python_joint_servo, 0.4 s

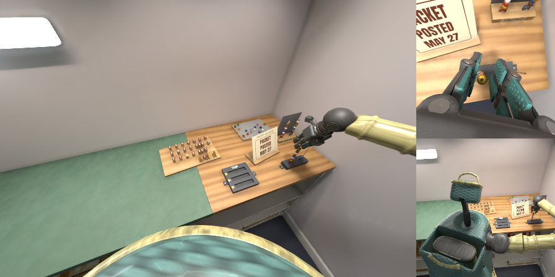R joints 121 72 57 121 79 65 -134, 694 -385 169, 40 3 -91, 7 -100 0, 25. Torso joints 665. Base. Camera 132 11 669, 73 10 -68, 14 -99 0
arm.servo_j([2.105, 1.260, 0.994, 2.110, 1.376, 1.131, -2.333])
arm.gripper.move(0.025)
torso.move(0.665)
base.move(0.000, 0.000, 0.000)

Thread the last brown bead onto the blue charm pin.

arm.servo_j([2.157, 1.206, 1.022, 2.080, 1.440, 1.189, -2.288])
